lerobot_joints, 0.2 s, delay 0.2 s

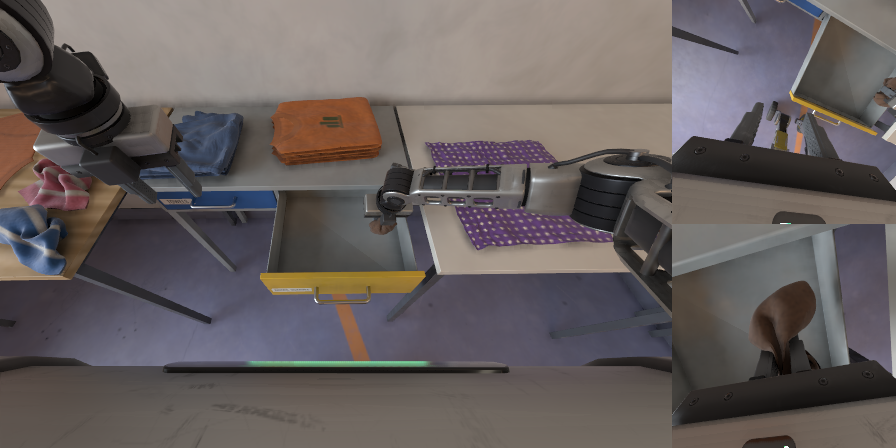R joints 66 29 -103 87 51 -59 73, 480 -124 779, 29 1 -96, 1 -100 0, 15. L joints 126 67 -118 134 97 -83 75, 337 245 1061, 12 2 -99, 20 -98 1, 55. Torso joints 466. Base. Head 0 57. Camera 110 0 1325, 54 0 -84, 0 -100 0
{"right_j1.pos": 66.1, "right_j2.pos": 29.5, "right_j3.pos": -103.3, "right_j4.pos": 87.1, "right_j5.pos": 50.9, "right_j6.pos": -58.7, "right_j7.pos": 72.5, "right_grip.pos": 13, "left_j1.pos": 125.8, "left_j2.pos": 66.7, "left_j3.pos": -117.9, "left_j4.pos": 133.6, "left_j5.pos": 97.0, "left_j6.pos": -82.7, "left_j7.pos": 75.2, "left_grip.pos": 50, "t1.pos": 465.7, "forward.pos": 0.0, "left.pos": 0.0, "turn_left.pos": 0.0, "pan.pos": 0.0, "tilt.pos": 57.4}

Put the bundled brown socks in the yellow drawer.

{"right_j1.pos": 63.0, "right_j2.pos": 26.3, "right_j3.pos": -104.7, "right_j4.pos": 79.7, "right_j5.pos": 49.9, "right_j6.pos": -53.8, "right_j7.pos": 71.2, "right_grip.pos": 8, "left_j1.pos": 125.8, "left_j2.pos": 66.7, "left_j3.pos": -117.9, "left_j4.pos": 133.6, "left_j5.pos": 97.0, "left_j6.pos": -82.7, "left_j7.pos": 75.2, "left_grip.pos": 50, "t1.pos": 465.9, "forward.pos": -0.1, "left.pos": 0.0, "turn_left.pos": 0.0, "pan.pos": 0.0, "tilt.pos": 57.4}
